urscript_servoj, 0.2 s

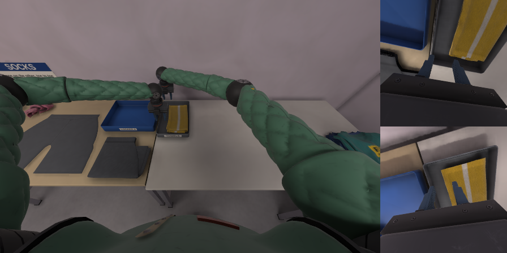R joints 78 1 -90 56 73 -78 57, 953 177 127, 14 0 -99, 0 -100 0, 42. L joints 88 46 -107 109 82 -72 65, 728 196 127, 0 0 -100, 0 -100 0, 46. Torso joints 771. Base. Head 0 49. Camera 148 7 726, 65 0 -76, 0 -100 0
servoj([1.3623, 0.0207, -1.5662, 0.9842, 1.2663, -1.3672, 0.9964]) # right
rq_move(158) # right
servoj([1.5408, 0.7948, -1.8740, 1.8939, 1.4300, -1.2649, 1.1263]) # left
rq_move(149) # left
set_torso([0.771])
set_base([0.000, 0.000, 0.0000])
set_head([0.0001, 0.8497])

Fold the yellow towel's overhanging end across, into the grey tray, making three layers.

servoj([1.3771, 0.0978, -1.5473, 1.1038, 1.2796, -1.4156, 1.0273]) # right
rq_move(144) # right
servoj([1.5652, 0.8286, -1.8620, 1.9361, 1.4440, -1.2980, 1.1283]) # left
rq_move(131) # left
set_base([0.000, 0.000, 0.0002])
set_head([0.0000, 0.8471])
